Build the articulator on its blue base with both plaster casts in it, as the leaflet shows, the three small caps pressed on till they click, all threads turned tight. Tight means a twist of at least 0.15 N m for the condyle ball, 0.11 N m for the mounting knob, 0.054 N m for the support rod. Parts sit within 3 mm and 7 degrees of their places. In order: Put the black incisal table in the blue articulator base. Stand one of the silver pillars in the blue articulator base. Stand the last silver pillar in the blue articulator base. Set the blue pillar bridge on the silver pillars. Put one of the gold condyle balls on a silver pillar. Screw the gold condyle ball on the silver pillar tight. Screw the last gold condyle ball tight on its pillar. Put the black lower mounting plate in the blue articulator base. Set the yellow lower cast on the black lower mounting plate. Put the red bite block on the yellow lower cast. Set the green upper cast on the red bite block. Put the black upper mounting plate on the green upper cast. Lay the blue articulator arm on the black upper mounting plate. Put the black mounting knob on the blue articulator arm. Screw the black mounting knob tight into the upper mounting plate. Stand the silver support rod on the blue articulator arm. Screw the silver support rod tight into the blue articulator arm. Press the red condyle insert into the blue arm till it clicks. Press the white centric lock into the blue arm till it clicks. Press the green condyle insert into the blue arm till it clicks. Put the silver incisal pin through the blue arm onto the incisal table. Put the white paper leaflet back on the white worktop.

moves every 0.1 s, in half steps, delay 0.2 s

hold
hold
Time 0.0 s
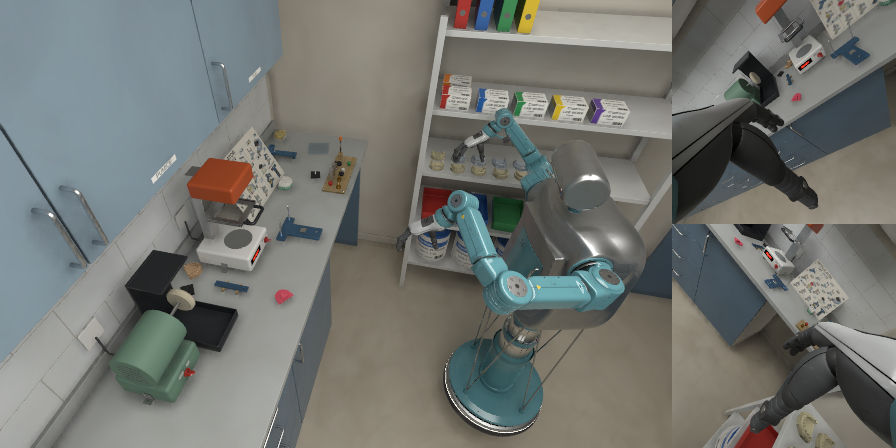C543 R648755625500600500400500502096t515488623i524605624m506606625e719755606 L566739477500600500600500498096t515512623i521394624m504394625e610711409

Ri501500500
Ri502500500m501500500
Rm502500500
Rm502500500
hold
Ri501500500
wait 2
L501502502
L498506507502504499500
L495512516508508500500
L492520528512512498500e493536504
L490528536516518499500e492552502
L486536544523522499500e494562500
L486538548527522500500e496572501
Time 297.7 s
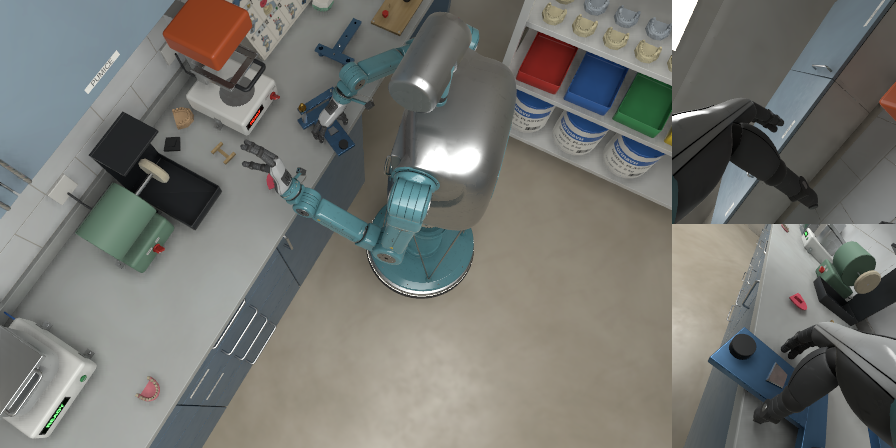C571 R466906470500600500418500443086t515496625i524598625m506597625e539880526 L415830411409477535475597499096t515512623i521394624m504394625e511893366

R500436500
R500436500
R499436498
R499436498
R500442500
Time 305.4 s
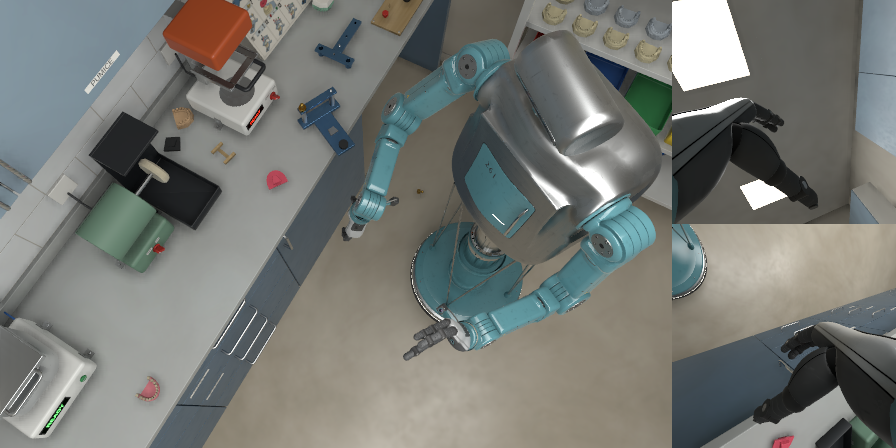C571 R481898397469559574479572434086t515496625i524598625m506597625e525842443 L518788280413477456484597481096t515512623i521394624m504394625e617850321

R536554620572470493500e552522502
R535536597563474490500e543518500
R530522574549478491500e534514501
R522512548533484492500e524508501
R514504524518492495500e513504501
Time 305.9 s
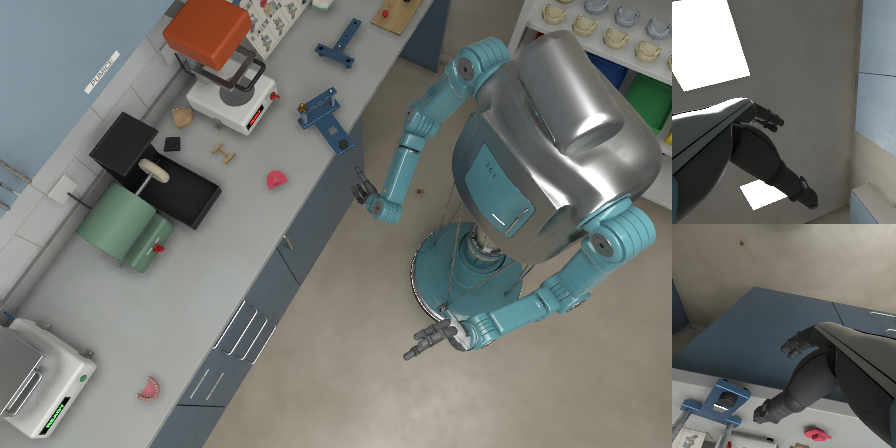C571 R488912430449504586493599491086t515496625i524598625m506597625e537847443 L518788280413477456484597481096t515512623i521394624m504394625e617850321

hold
R501502502
hold
hold
R492498510t500503500i500496500m500496500
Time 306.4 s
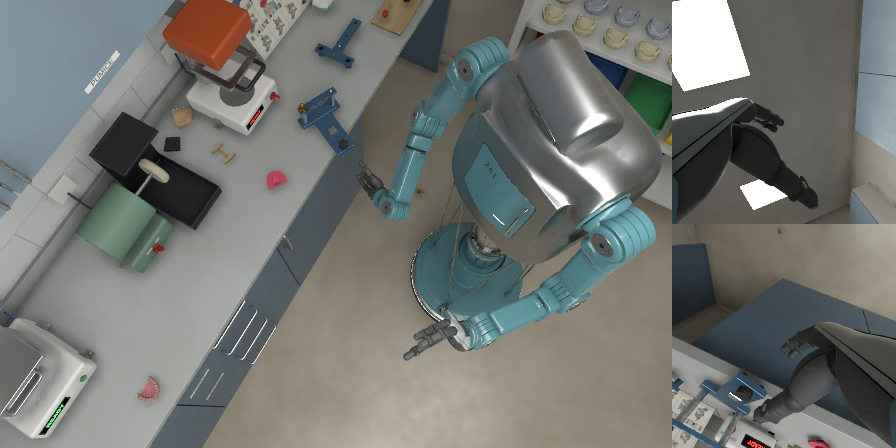C571 R490913435444496583496600503086t515496625i524598625m506597625e539848444 L518788280413477456484597481096t515512623i521394624m504394625e617850321

R485498522t500509500i500491500m500491500
R483500528t500511500i500488500m500488500 L498500501
R484500527t500511500i500489500m500490500
R484498527t500503500i500495500m500495500
R483498525t500503500i500497500m500497500
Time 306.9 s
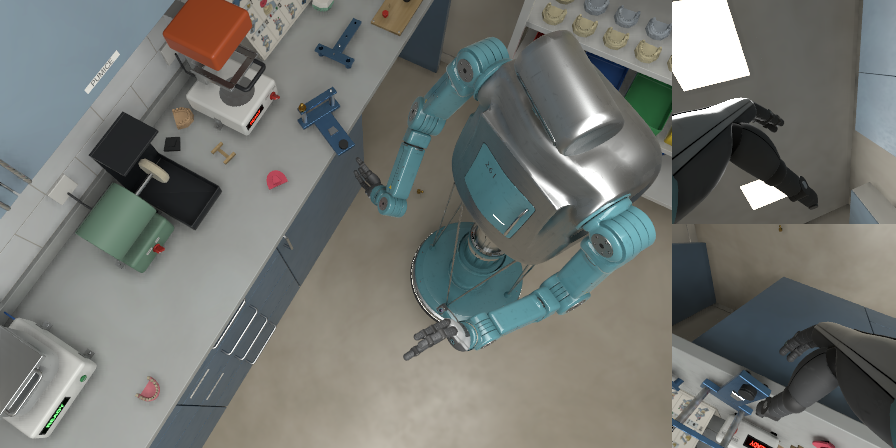C571 R487913440444496583496600502066t515505625i524587625m506587625e537847447 L518788280413477456484597481096t515512623i521394624m504394625e617850321

R482498527t500499500i500499500m500499500
R482498527t500506500i500496500m500496500
R483500525t500501500i500499500m500499500
R485500524t500503500i500498500m500498500
R491500515t500500499i500502500m500501500
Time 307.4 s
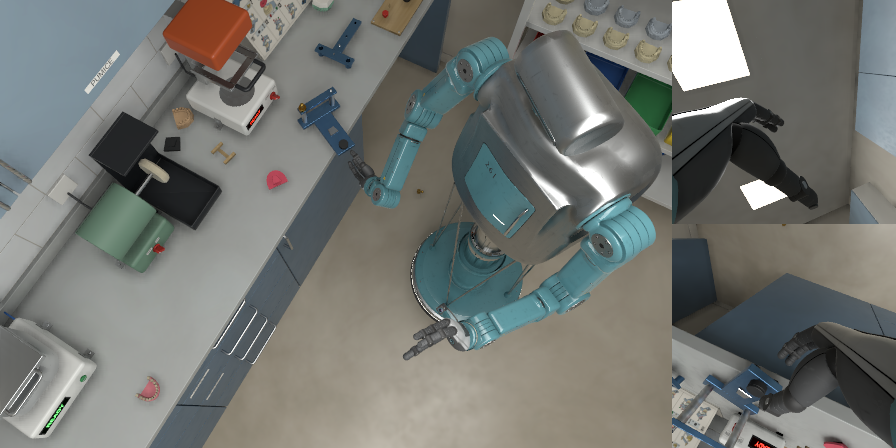C571 R482912447444496583496600502055t515511625i524581626m506581625e535845452 L518788280413477456484597481096t515512623i521394624m504394625e617850321

hold
hold
Rm500501500
R498498501
R494498509t500500501
R488498518
